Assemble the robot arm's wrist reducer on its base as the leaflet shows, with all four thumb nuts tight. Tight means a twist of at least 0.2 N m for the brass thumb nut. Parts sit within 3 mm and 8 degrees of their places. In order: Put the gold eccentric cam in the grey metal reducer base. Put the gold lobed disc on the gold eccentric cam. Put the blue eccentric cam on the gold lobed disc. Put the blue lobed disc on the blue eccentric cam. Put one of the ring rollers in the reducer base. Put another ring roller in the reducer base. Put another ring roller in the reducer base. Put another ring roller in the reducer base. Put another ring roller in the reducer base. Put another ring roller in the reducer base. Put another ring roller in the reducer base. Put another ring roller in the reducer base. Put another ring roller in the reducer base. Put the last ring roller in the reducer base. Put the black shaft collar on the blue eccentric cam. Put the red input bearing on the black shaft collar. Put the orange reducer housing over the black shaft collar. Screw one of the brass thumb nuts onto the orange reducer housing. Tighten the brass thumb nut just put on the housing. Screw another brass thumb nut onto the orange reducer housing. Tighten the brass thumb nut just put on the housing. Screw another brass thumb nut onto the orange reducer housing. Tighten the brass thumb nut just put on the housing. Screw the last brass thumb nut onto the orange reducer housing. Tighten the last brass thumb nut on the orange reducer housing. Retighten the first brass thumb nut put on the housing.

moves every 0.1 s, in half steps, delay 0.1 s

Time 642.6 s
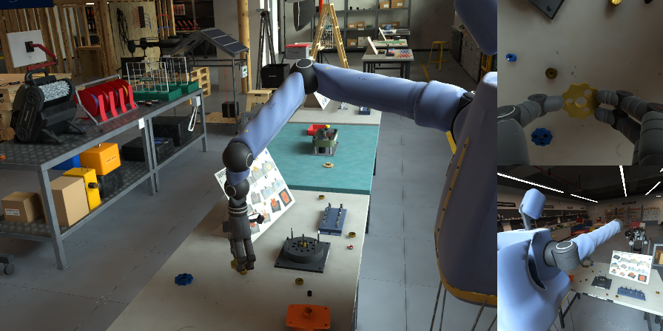C519 R488691568499600499528499404046t500464661i515533661m485533660e551556644

R596466575499530498500e593490594
R596474575496530497500e596498588
R598478578496530497500e605500588
R599486580496530497500e613506586
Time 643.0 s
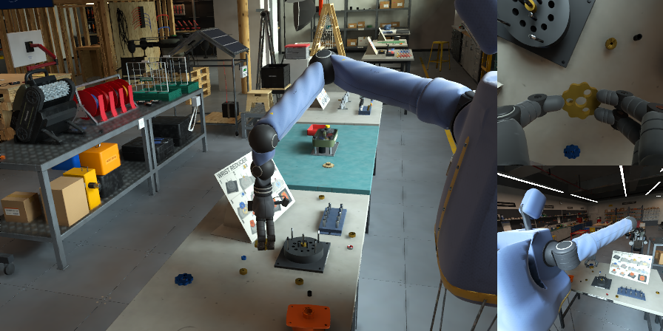C519 R507683585498600497507497400046t500464661i515533661m485533661e571552664

R599492580498532496500e614512579
R598502578498530496500e618518575
R593514574498528496500e613526564
R575538559499524498500e590536549
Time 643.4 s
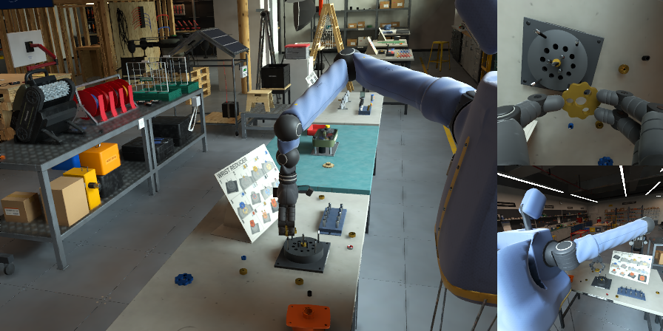C519 R529682602498600495484495401046t500464661i515533661m485533660e596554681

R551556539499516498500e556542530
R527560518499508498500e523540515
R507548505e502532504
R502526499
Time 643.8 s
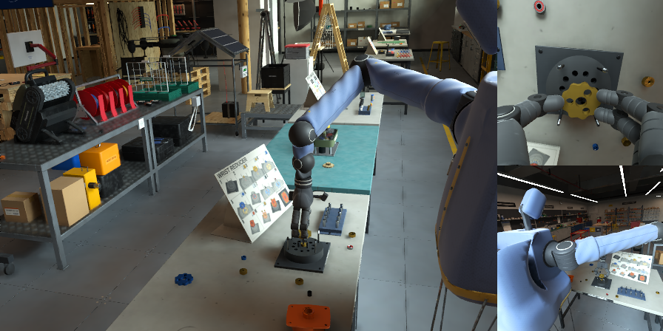C519 R540693612498600494472494404046t500464661i515533661m485533660e608561688

hold
hold
R503496496
hold
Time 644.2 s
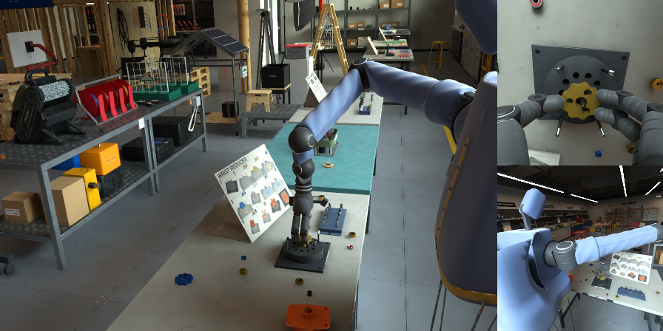C519 R541696612498600494472494404046t500464661i515533661m485533661e608563688

Rt500519490m500489496
hold
R500496496
hold
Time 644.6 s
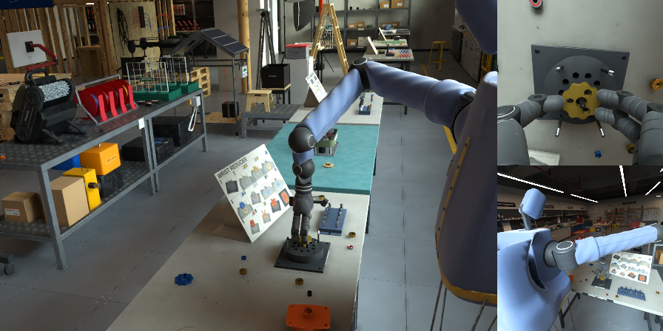C519 R540697612498600494472494404046t500465660i515534661m485533661e608563688

hold
hold
R504498498504500500500
R504502500506502499500
R504504498510502497500
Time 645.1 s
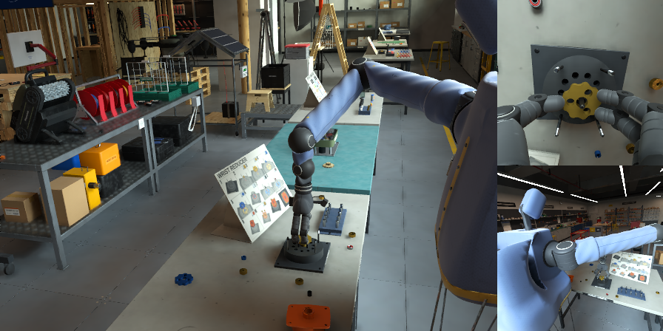C519 R540697612498600495472495404046t500465660i515534661m485534661e607563688

R502504495513500495500
R499504494516500496500
R499504494514500497500
R501504497
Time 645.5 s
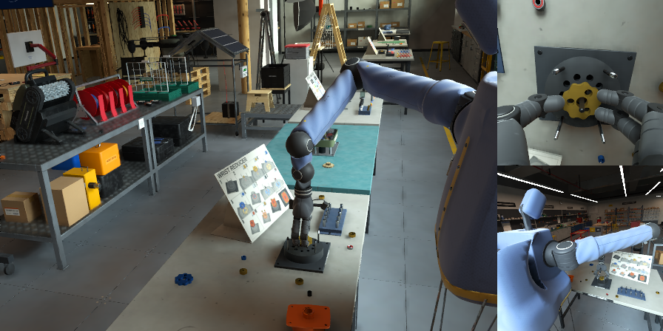C519 R541699612501600504471504404046t500465660i515534661m485534661e598563684

R503504496
R504504498
hold
R501498497
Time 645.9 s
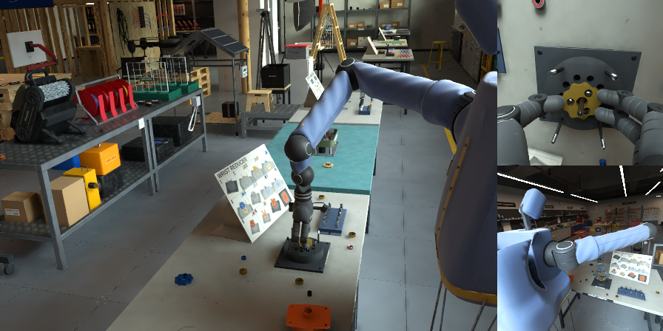C519 R541700612502600507471507405046t500465660i515534661m485534661e595563682

R502498499
R502498499
R502498499
R503498501497500499500
